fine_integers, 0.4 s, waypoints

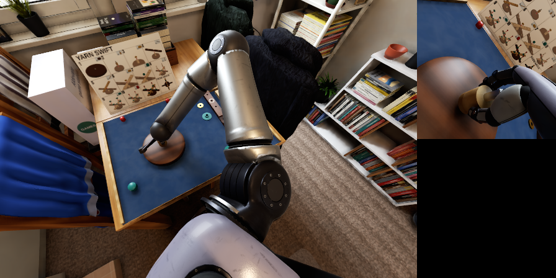R 475 -194 82, -1 1 -100, 94 -33 -1, 31, tips 13 17 104, 21 60 105, 5 61 105, -9 36 47. Base. Head -52 59. Camera 93 -55 665, 32 -40 -86, -78 -62 0
47522,-19432,8234,-25578,-18079,22,3122,1296,1658,10420,2061,6016,10512,478,6064,10511,-857,3576,4737,0,0,0,-9016,10329

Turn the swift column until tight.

47522,-19432,8434,-31095,-4169,69,1715,1445,2881,10187,1941,5339,10361,468,5448,10332,-854,3529,4772,6,32,8,-9033,10191
